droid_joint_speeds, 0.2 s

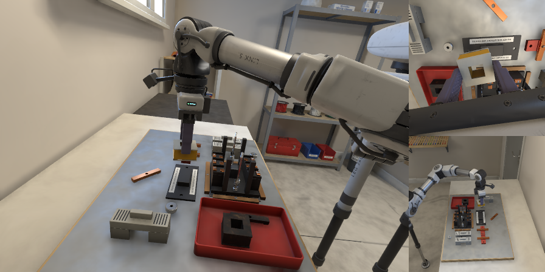R joints -59 109 78 92 71 100 -47, 750 92 160, 1 1 -100, 19 -98 0, 53. Torso joints 556. Base. Camera 706 539 364, 0 -93 -38, -99 -5 10

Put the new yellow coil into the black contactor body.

[-0.33, 0.02, -0.25, 0.89, -0.21, -0.08, -0.30, 0.62, 0.000, 0.000, 0.000, 0.00]
